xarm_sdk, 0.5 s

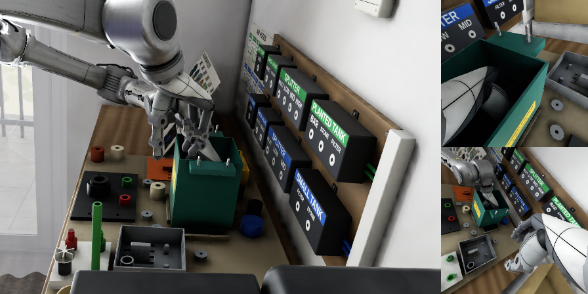R 571 -269 312, -7 -4 -100, 82 57 -8, 53, tips 13 16 135, 25 86 136, 7 85 136, -11 44 71. L 643 -29 79, -30 -16 -94, -85 49 19, 42, tips 14 -22 134, 26 -80 135, 7 -80 136, -11 -43 70. Base. Camera 516 -941 623, 18 90 -40, 98 -13 14
right.set_servo_cartesian([570.8, -268.7, 311.9, -175.3, -0.4, 124.9])
right.set_gripper_position(433)
right.move_thumb(12.9, 16.4, 134.7)
right.move_index(25.3, 85.6, 135.7)
right.move_middle(7.2, 85.4, 135.7)
right.move_ring(-11.2, 43.8, 71.1)
left.set_servo_cartesian([643.5, -29.0, 78.8, 168.6, -16.6, -116.4])
left.set_gripper_position(342)
left.move_thumb(13.8, -22.0, 134.5)
left.move_index(26.0, -79.5, 135.5)
left.move_middle(6.6, -80.1, 135.7)
left.move_ring(-11.1, -43.2, 70.4)
base.move(0.0, 0.0, 0.0)

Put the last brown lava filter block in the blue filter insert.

right.set_servo_cartesian([537.6, -169.9, 274.0, -175.2, -3.5, 132.4])
right.move_thumb(12.5, 16.3, 134.7)
right.move_index(25.3, 85.8, 135.7)
right.move_middle(7.1, 85.5, 135.7)
right.move_ring(-11.2, 44.2, 70.5)
left.set_servo_cartesian([643.4, -29.5, 170.9, 168.7, -16.6, -116.5])
left.set_gripper_position(346)
left.move_thumb(13.5, -21.3, 134.5)
left.move_index(25.9, -79.6, 135.5)
left.move_middle(6.6, -80.6, 135.7)
left.move_ring(-11.1, -43.3, 70.6)
